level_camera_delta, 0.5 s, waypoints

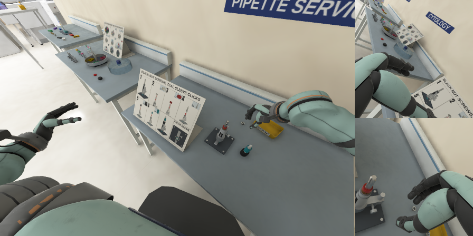R 285 394 298, -12 99 0, 7 1 100, 33, tips 13 17 105, 18 62 106, 4 63 105. L -361 295 279, 76 9 64, 65 -8 -76, 81, tips 13 10 103, 18 -89 104, 3 -89 105. Base. Camera 624, -2 77 64, 100 3 0

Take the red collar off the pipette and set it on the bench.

R426504529500511486501t500499500i500499500m500500500 L499501501 B500500500
